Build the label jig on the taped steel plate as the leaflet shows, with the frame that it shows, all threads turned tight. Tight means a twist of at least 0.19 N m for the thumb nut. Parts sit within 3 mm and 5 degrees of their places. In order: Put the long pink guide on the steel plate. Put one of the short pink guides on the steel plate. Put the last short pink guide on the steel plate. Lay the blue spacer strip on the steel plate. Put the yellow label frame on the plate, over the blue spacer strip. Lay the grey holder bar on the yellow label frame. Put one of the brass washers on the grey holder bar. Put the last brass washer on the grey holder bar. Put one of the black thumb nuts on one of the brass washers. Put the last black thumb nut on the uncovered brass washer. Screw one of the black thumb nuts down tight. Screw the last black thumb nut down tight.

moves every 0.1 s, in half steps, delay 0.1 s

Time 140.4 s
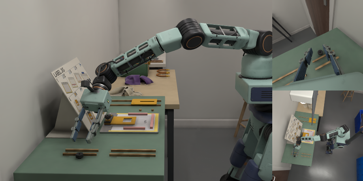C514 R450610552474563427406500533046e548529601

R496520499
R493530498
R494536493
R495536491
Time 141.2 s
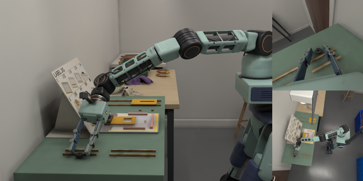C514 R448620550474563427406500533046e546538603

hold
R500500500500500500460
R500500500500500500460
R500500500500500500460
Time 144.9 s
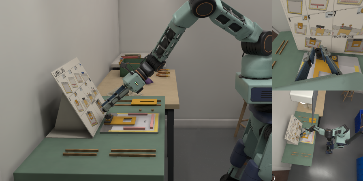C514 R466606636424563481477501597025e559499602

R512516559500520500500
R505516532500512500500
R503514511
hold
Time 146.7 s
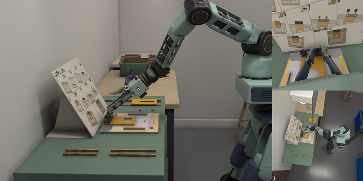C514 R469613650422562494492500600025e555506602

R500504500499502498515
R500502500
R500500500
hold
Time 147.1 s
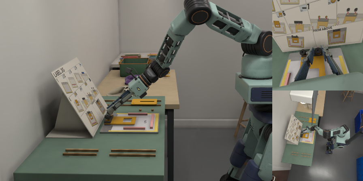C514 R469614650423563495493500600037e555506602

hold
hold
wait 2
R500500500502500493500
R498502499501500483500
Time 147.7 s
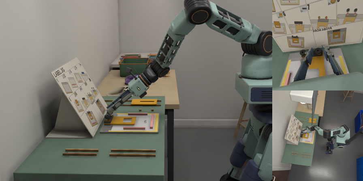C514 R469614650423564495493500600040e555505602

R498502499501500470500e506458534
R498502499501500462500
R496498499503500461500e503456551
R492496502504498463500e497486526
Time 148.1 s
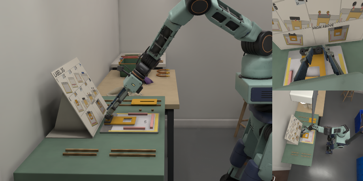C514 R469614649439579495493501600040e556497609

R494498500504498463500e489520493
R498500499502500458500
R499504498502500451500
R501504502503500449500
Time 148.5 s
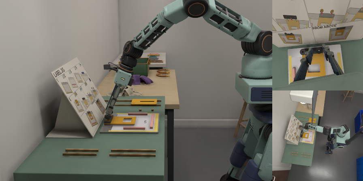C514 R467613649465594496492501600040e554499610

R501504502504500451500
R502502499504500463500
R502502499503500476500
R499500498500500487500
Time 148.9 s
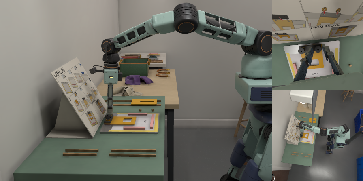C514 R467614650497600500493500600040e546515614

hold
hold
hold
R500498500501500502494
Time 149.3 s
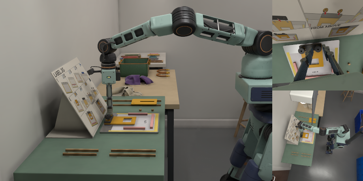C514 R467614650500600500493500600040e544518616

R499498502500494500500
R499498502500456500500
R499500502500416500500
R500500500500398500500
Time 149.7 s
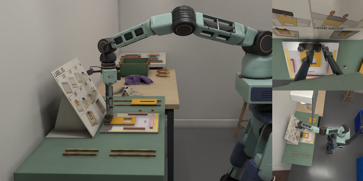C514 R467613650500600500471500596034e544517617

R500498500502394501500
R501500502502394501500
R500500500500396500500
R500500500499396498500
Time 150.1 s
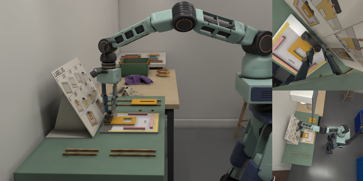C514 R467613650500600500411500546034e544513620

R498500501500394500500
R500498500500394500500
R502500499502404499466
R500500500500452500500
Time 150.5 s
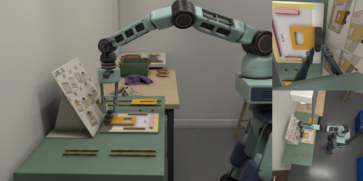C514 R467613651500600500405500470034e544511624

R500500500500510500500
R498500501500560500500
R500500500500590500500
R500500500500604500500
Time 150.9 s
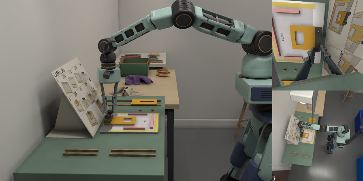C514 R467613650500600500401500486023e544511624

R500500500500604500500
R500500500500606500500
R500500500498604501500
R500500500498604501500
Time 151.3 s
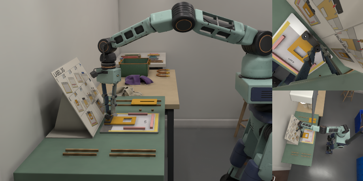C514 R467613651500600500420500560023e544514620

R499500498500606500500
R499500498500606500500
R499500498500606500500
R498500501500606500500e498522486
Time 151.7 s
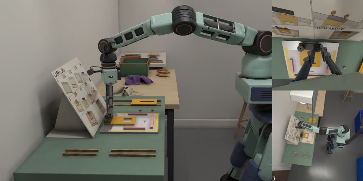C514 R467613650500600500487500599023e544517617

R498500501500604500500
R500500500500604500500
R500500500498604501500
R500500500498606501500
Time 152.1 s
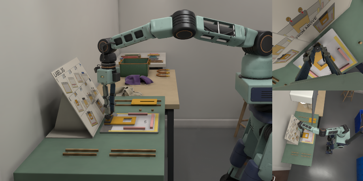C514 R467613650500600500561500579023e544521614

R500500500498606501500
R500500500500604500500
R500500500500606500500
R500500500498606501500
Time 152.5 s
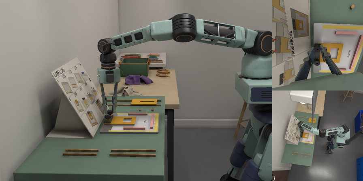C514 R467613650500600500599500512023e544524612

R500500500500606500500
R500502500500606500500
R500502500500604500500
R500502500498604501500
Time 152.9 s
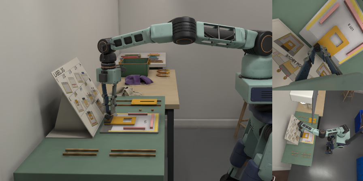C514 R467613651500600500578500438023e544526611

R500502500498606501500
R500502500500608500500
R499502498500598500500e502518491
R499502498500562500500
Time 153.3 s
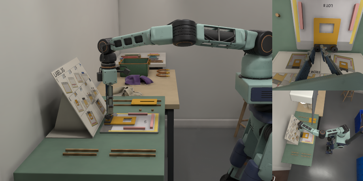C514 R467613651500600500511500401023e544529610

R499502498500522500500
hold
hold
R499502498500456500511
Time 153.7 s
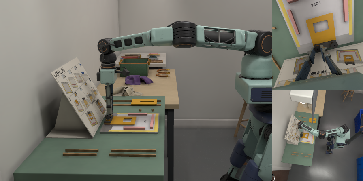C514 R467613651500600500493500400023e544530609

R499502498500410500500
R500502500500392500500
R501498502502394499500
R501498502500394500500
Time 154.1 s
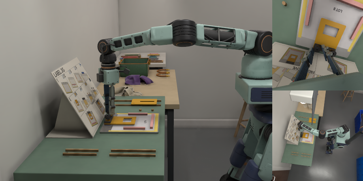C514 R467614650500600500553500415034e544529610

R501498502500392500500
R501500502500392500500
R500500500502394501500
R500500500502392501500
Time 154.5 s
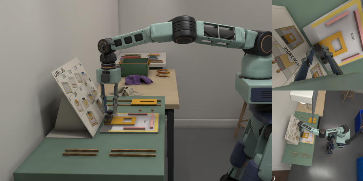C514 R467614651500600500598500480034e544526612

R499500498500392500500
R498498501500394500500
R500500500502394499500
R500500500502392499500
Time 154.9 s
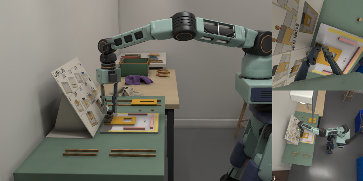C514 R467614650500600500583500556034e544522613

R500498500500392500500e500490506
R501500502500394500500
R500502500502392499500
R500500500500394500500
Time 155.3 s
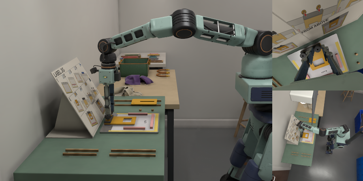C514 R467614650500600500516500599034e544520615

R500498500500394500500
R501498502501392502500
R500500500500392500500
R500500500502392499500
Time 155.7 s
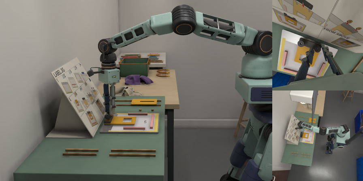C514 R467614650500600500439500580034e544516617

R500500500502394499500
R500500500500392500500
R500500500500404500466
R500500500500452500500
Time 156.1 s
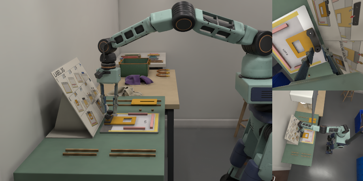C514 R467614650500600500401500512034e544513621

R499500498500510500500
R500500500500560500500
R500500500498592501500
R500500500498604501500
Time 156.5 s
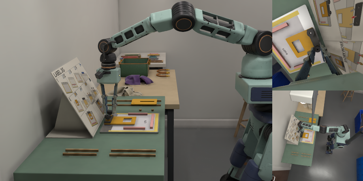C514 R467614650500600500404500529023e544513621

R500500500500606500500
R500500500500608500500
R500500500500606500500
R500500500500606500500
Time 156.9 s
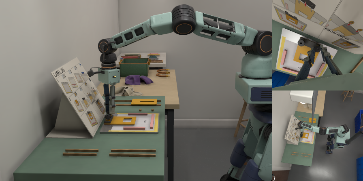C514 R467614650500600500454500589023e544516618

R500500500500606500500
R500500500498608501500
R500500500498606501500
R500500500500606500500
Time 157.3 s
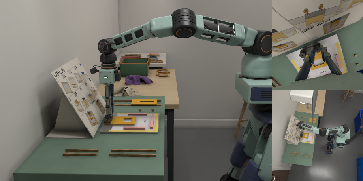C514 R467614651500600500532500595023e544519615

R499500498500606500500
R500500500498606501500
R500500500498606501500
R500500500498606501500
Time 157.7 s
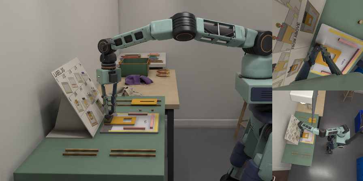C514 R467614651500600500590500544023e544523613

R500500500500606500500
R499500498500604500500
R499500498498606501500
R500500500498606501500
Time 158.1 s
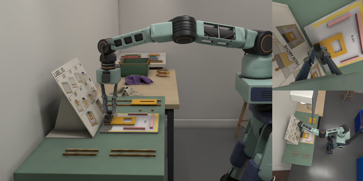C514 R467614651500600500594500466023e544525611

R500500500498608501500
R499500498500606500500e502518491
R499502498500604500500
R499502498498606501500
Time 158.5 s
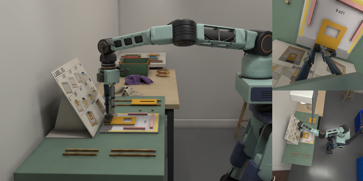C514 R467614651500600500541500409023e544528610

R499502498498600501500
R499502498500562500500
R499502498500524500500
hold
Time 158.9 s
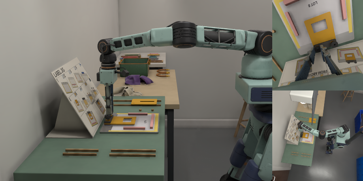C514 R467614651500600500485500401023e544530609

hold
R499502498500454500511
R499500498500410500500
R500500500500392500500
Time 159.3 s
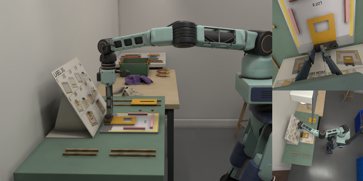C514 R467614650500600500506500400027e544530609

R501500504502392499500
R501500502500392500500
R500500500500394500500e501494502
R500500500500392500500
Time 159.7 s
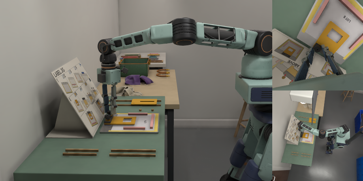C514 R467614650500600500576500435034e544527611

R500500500502392499500
R501500502502394501500
R500500500500392500500
R500498500500392500500
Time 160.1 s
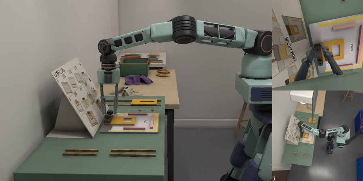C514 R467614650500600500599500510034e544525611

R498500501502392499500
R500500500502394499500
R500500500500394500500
R501500502500394500500
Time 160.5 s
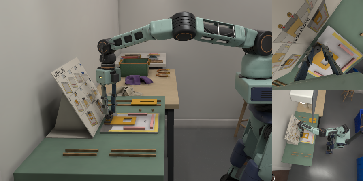C514 R467614650500600500561500579034e544522613

R500498500501394502500
R500498500500394500500
R500500500502394499500
R498500501502392499500
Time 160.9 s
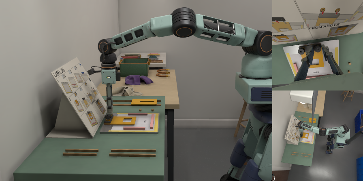C514 R467614650500600500485500599034e544519616

R502500499500394500500
R500500500500394500500
R500500500500394500500
R500500500500392500500
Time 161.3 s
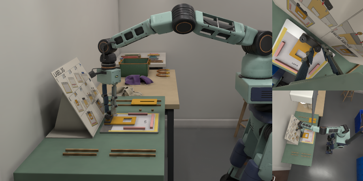C514 R467614650500600500419500559034e544515618

R500498500500394500500
R501500502502392499500
R498500501502394501500
R500500500500394500500
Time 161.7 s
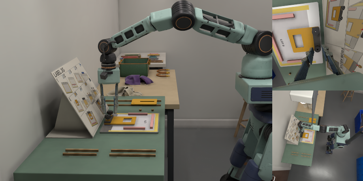C514 R467614651500600500402500481034e544512622

R501500502500404500466
R500500500500452500500
R500498500500510500500
R499500498500560500500
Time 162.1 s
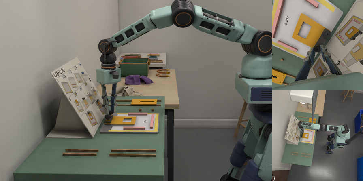C514 R467614651500600500423500437024e544510626

R499500498500590500500
R499500498498602501500
R499500498498606501500
R499500498498604501500
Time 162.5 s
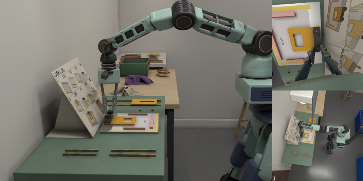C514 R467614651500600500400500498023e544512622

R499500498500602500500
R499500498498604501500
R498500499498604501500
R498500499500604500500
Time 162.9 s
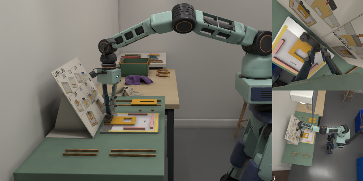C514 R468614651500600500428500569023e544515619

R498500499500604500500
R498500499498602501500
R498500499498606501500
R498500499498604501500
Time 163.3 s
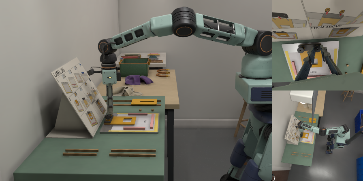C514 R468614650500600500498500600023e544518616

R498500499498604501500
R498500501498604501500
R498502501500602500500
R498502501501604502500e498520488
